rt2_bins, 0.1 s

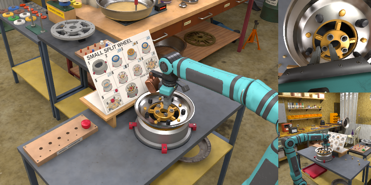R 514 104 101, 1 0 -100, -58 82 -1, 28. Base. Camera -378 736 986, 70 -38 -60, -46 -89 2

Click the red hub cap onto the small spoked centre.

0 127 130 137 129 129 128 179 128 128 128
